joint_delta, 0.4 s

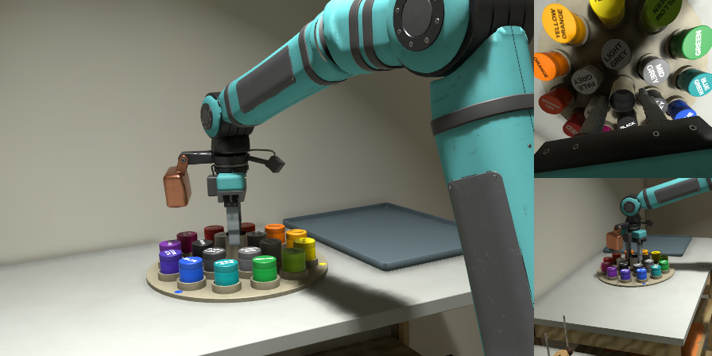R joints -7 11 96 0 73 -59, 758 85 68, 0 0 -100, -91 41 0, 52. Camera -281 459 362, 91 -39 -17, -40 -92 -5

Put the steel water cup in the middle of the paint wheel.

R499473432500595501528
